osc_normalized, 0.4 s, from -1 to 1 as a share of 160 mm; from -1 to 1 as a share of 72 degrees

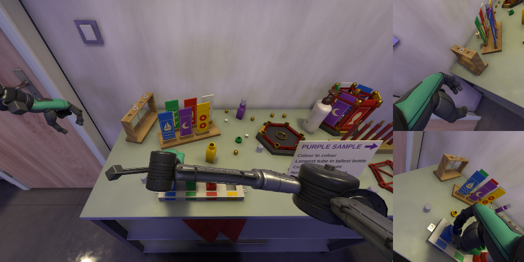R 378 91 904, 0 1 -100, 100 8 0, 21, tips 15 28 124, 23 63 125, 7 65 125, -10 43 56, -22 42 51. L 543 458 967, 1 0 -100, -86 50 -1, 38, tips 15 -20 125, 23 -74 125, 6 -73 125, -10 -40 66, -21 -39 60. Base. Head 0 40. Camera 114 0 1361, 72 0 -70, 0 -100 0

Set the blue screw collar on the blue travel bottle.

[0.000, -0.002, -0.002, -0.005, -0.003, -0.247, 0.88, 0.000, 0.000, 0.000, 0.000, 0.000, 0.000, 0.000, 0.000, 0.000, 0.000, 0.000, 0.000, 0.000, 0.000, 0.000, 0.000, 0.000, 0.000, 0.000, 0.000, 0.000, 0.21, 0.000, 0.000, 0.000, 0.000, 0.000, 0.000, 0.000, 0.000, 0.000, 0.000, 0.000, 0.000, 0.000, 0.000, 0.000, 0.000, 0.000, 0.000, 0.000, 0.000]
